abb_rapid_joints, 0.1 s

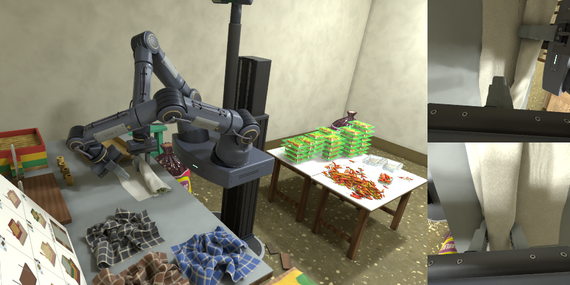R joints -23 43 7 113 -37 40 -28, 387 -34 795, 0 0 -100, 100 -4 0, 31. L joints -9 71 14 52 -17 102 -63, 488 43 821, -64 3 -77, -76 3 64, 0. Torso joints 446. Base. Camera 836 997 1390, -57 -72 -39, -80 59 7
T_ROB_R: MoveAbsJ [-22.7,43.1,6.8,112.6,-36.6,40.0,-28.1], vmax, fine, tool0;
T_ROB_R: g_MoveTo 30.9;
T_ROB_L: MoveAbsJ [-9.1,71.0,13.7,52.4,-17.1,102.3,-63.1], vmax, fine, tool0;
T_ROB_L: g_MoveTo 0.0;
Set_torso [446.4];
Set_base [0.0,0.0,0.0];

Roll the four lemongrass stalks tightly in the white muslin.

T_ROB_R: MoveAbsJ [-22.6,43.0,6.9,112.6,-36.6,40.1,-28.2], vmax, fine, tool0;
T_ROB_R: g_MoveTo 38.9;
T_ROB_L: MoveAbsJ [-9.1,71.0,13.7,52.3,-17.1,102.3,-63.2], vmax, fine, tool0;
T_ROB_L: g_MoveTo 1.2;
Set_base [0.1,0.0,0.0];
